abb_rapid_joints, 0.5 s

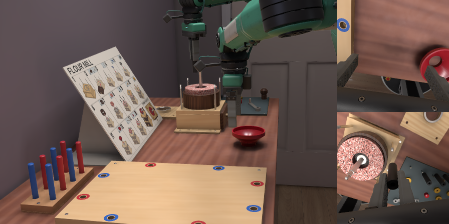R joints 100 33 -97 96 -82 87 -150, 606 -134 1033, 0 0 -100, 53 -85 0, 16. L joints 99 59 -112 130 -96 76 -109, 428 249 925, 0 0 -100, -1 -100 0, 110. Torso joints 639. Base. Camera 317 1379 1253, 24 -93 -26, -97 -24 -6
T_ROB_R: MoveAbsJ [100.2,33.0,-97.5,95.8,-81.7,87.4,-150.1], vmax, fine, tool0;
T_ROB_R: g_MoveTo 16.3;
T_ROB_L: MoveAbsJ [98.8,58.6,-111.9,130.3,-95.9,76.1,-109.1], vmax, fine, tool0;
T_ROB_L: g_MoveTo 110.0;
Set_torso [639.4];
Set_base [0.0,0.0,0.0];

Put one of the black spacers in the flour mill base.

T_ROB_R: MoveAbsJ [99.3,17.9,-96.0,84.0,-81.0,87.8,-146.7], vmax, fine, tool0;
T_ROB_R: g_MoveTo 0.0;
T_ROB_L: MoveAbsJ [98.8,58.7,-111.9,130.4,-95.9,76.1,-109.0], vmax, fine, tool0;
